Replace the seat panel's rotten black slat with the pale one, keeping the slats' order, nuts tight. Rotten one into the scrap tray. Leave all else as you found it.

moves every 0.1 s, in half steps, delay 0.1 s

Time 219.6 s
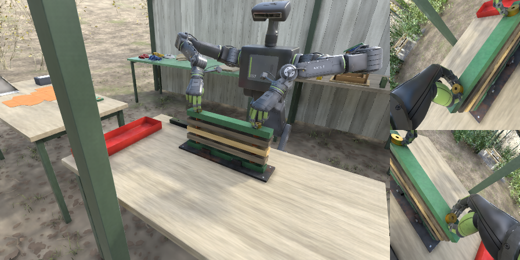C527 R503595503501600500476500403020t513529624i524566625m506564626r490540565l479539559e483529597 L565595459500600501589499545020t517471624i524436626m506436625r490460565l479461558e663534468

R504498502499572501500t507521493i498486496m500490496r500500497l501501497 L501498501500572503500t496477492i498516495m500513495r500500497l501499497
R507496499499572501500m500493498 L503498503501572501500t494474490i498517494
R509496497500574500500t510517494i498488496m500494498r500500497 L503498506500576500500t495478492i498515495m500510496r500500497l500500498
R510496499500582500500t508513497i499493498m500495498r500500497l500500498e534486422 L503498509500586500500t494483494i499513496m501506497r500499497l500500498
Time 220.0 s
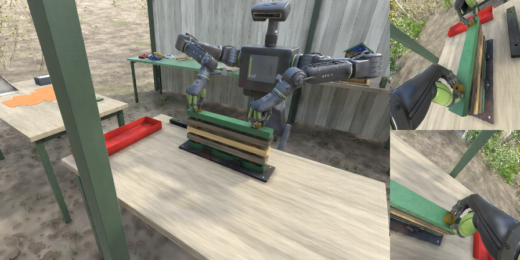C527 R502595504500600500430500428014t508532623i524563625m506559624r490540562l479540555e485529588 L565596458500600500600500495018t519470624i523435626m505439625r490460561l479460555e664540467

R510496499500590500500t510507499i499496499m500499499l500500498e541488415 L503498509501594499500t492488496i499511497m502502498l500500498
R512494495500598500500t510503500i500497499m500503501r500501497l500500498e550488410 L503498509501602499500t490491497i499509497m502501499r500499498l500499498
R510496493500604500500t510501501i499499500m500503502l500501499e554494411 L505498512500608497500t497496499i499508498m502499500r500499498
R509496495499608501500t511500501e552508418 L505498509500612497500t502496499i498509497m501498501l500499499
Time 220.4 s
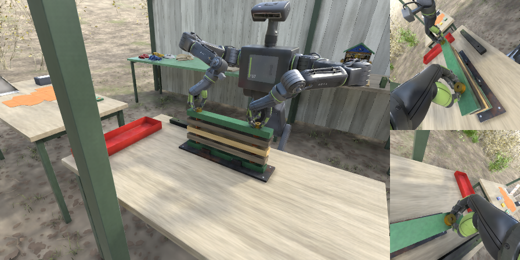C527 R503595504501600500401501488012t506533622i524562625m506558623r490540559l479540553e493526572 L564595458500600500575500434016t511469623i524434626m506440623r490459558l479460552e651546465

R507496493500606500500t510499501i499500500m500501500r499501501l500501501e554506428 L506500503500608497500t506494499i498511497m500500501r499499499l500499499
R503498494503584500500t506502500r499500502l500500502e544504445 L506500500500586497500t505492498i498508498m500503499r499499499
R502496496500554500500t504502500i500499500m501500500r500500503l500499503 L504500499500554497500t504488497i499509498m500505499
R503498500500526500500t501503500m501498499r500500503 L506500500499526499500t502485496i499512497m500505498r500499499
